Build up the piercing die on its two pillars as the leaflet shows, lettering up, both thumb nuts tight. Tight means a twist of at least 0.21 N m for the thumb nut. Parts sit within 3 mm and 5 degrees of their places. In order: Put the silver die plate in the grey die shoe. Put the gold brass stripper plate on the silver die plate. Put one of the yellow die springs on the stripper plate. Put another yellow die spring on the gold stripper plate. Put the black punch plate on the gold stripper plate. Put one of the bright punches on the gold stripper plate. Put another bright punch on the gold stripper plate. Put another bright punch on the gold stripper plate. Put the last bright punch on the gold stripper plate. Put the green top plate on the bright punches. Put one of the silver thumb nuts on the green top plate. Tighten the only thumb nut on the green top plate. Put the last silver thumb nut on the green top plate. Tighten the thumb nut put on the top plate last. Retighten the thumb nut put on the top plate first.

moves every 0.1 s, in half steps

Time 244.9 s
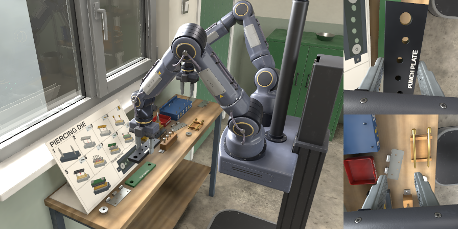C528 R526670633500600500589501454040e589564630 L478679516500600500589500454048e516561483

R594502557 L533490601
R594506557 L530492605
R587512554 L526492608
R574514545 L522494607
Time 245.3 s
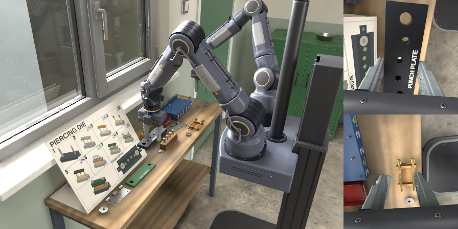C528 R545672645500600500589500454040e602560630 L484679539500600500589500454048e515562496

R551516529 L514494607
R528516514 L506494606
R511510506 L498496606
L492498603
